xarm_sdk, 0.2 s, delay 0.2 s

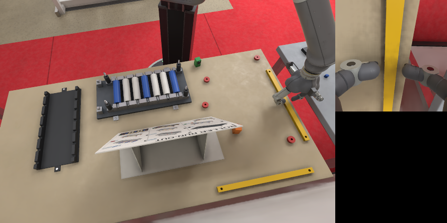R 386 658 872, 6 12 -99, -48 87 8, 30, tips 0 -28 158, 30 125 157, 0 25 160, -30 124 158. Base. Camera 927 283 1594, -41 -16 -90, -31 95 -3
arm.set_servo_cartesian([386.4, 657.8, 872.3, 175.6, 6.2, -151.7])
arm.set_gripper_position(167)
arm.move_thumb(0.0, -27.8, 158.2)
arm.move_index(30.3, 124.7, 157.1)
arm.move_middle(0.0, 25.3, 160.0)
arm.move_ring(-30.3, 124.0, 157.7)
base.move(0.0, 0.0, 0.0)

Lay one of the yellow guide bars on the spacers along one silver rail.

arm.set_servo_cartesian([387.6, 659.0, 854.1, 175.4, 6.6, -151.7])
arm.move_thumb(0.0, -27.3, 158.3)
arm.move_index(30.3, 124.7, 157.2)
arm.move_middle(0.0, 26.0, 159.9)
arm.move_ring(-30.3, 125.4, 157.0)
base.move(0.1, 0.0, 0.0)
